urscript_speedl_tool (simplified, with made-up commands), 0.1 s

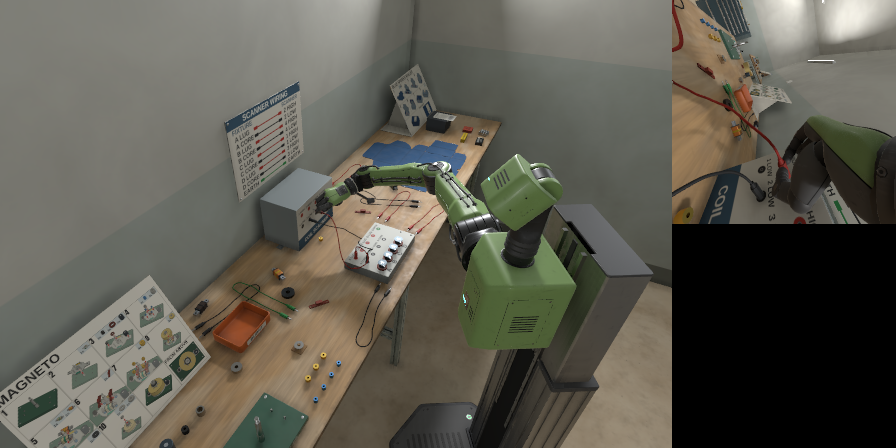R -79 911 1266, -74 68 3, -44 -44 -78, 2, tips 19 34 107, 19 56 108, 6 45 63, -10 43 55. Base. Camera 1059, -1 61 79, 100 1 0

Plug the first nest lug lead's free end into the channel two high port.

speedl(in_tool([-0.019, -0.003, 0.013, 0.32, 0.04, -0.33]), a=5)
rq_move(255)
set_thumb([0.000, 0.000, 0.000])
set_index([0.000, 0.000, 0.000])
set_middle([0.000, 0.000, 0.000])
set_ring([0.000, 0.000, 0.000])
set_base([0.000, 0.000, 0.00])
